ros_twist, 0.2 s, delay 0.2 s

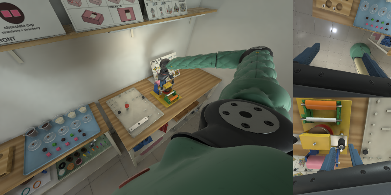R 626 -625 203, 0 0 -100, -26 97 0, 34. L 625 634 594, 0 0 -100, 0 -100 0, 110. Base. Head -38 47. Camera 123 -49 831, 54 -42 -73, -61 -79 0

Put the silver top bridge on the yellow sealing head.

right_twist: {linear: {x: -0.003, y: 0.188, z: -0.044}, angular: {x: 0.00, y: -0.02, z: 0.68}}
right_gripper: {position: 0.034}
left_twist: {linear: {x: 0.002, y: 0.003, z: -0.002}, angular: {x: 0.00, y: 0.00, z: 0.00}}
left_gripper: {position: 0.110}
cmd_vel: {linear: {x: 0.000, y: 0.000}, angular: {z: 0.00}}
head: {pan: 0.00, tilt: 0.00}
